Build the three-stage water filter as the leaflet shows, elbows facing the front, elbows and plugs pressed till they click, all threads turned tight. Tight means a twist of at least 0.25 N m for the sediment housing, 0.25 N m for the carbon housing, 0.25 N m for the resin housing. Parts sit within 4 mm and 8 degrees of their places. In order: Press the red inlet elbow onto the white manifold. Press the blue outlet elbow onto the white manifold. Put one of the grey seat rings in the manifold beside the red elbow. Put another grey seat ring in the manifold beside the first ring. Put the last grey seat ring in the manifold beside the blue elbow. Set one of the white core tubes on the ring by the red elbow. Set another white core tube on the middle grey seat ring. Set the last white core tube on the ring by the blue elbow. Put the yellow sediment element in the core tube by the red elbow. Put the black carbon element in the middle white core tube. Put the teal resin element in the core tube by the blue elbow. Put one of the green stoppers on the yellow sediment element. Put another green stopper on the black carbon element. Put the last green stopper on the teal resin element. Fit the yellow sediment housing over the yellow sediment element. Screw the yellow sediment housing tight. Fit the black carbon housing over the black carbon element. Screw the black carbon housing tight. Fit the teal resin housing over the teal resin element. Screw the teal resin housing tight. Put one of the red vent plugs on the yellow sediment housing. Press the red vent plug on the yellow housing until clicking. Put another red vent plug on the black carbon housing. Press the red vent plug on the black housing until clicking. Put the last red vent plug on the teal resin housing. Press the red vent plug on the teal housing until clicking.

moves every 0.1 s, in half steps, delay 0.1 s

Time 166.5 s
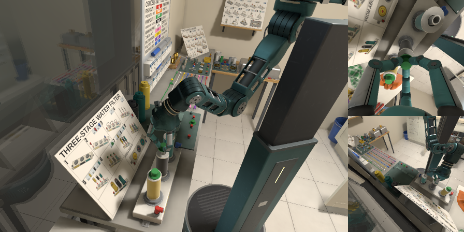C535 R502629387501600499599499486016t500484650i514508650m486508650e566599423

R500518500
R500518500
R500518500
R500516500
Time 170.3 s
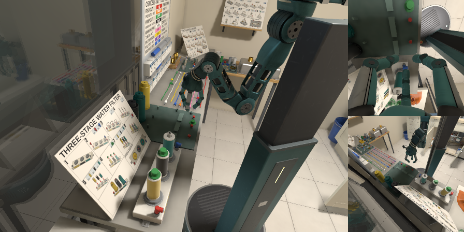C535 R529627456500600499570500428036t500473652i522513652m477513652e589615452

R534540586502538500500
R534554584502538500500
R531564579502536500500
R527578567502530500500
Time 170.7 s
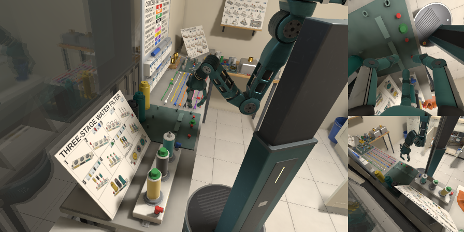C535 R537635476500600499545500411036t500473652i522513652m477513652e598617456

R522588556502524500500
R515592538502518500500
R509586523502512500500
R503570510
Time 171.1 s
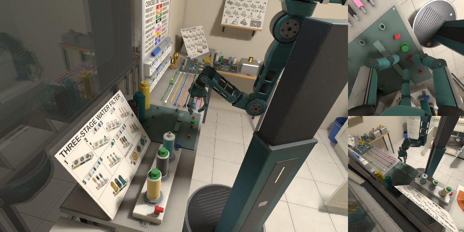C535 R541650487500600500529500404036t500473652i522513652m477513652e606617456

R501552504
R500528502500500502500
hold
hold
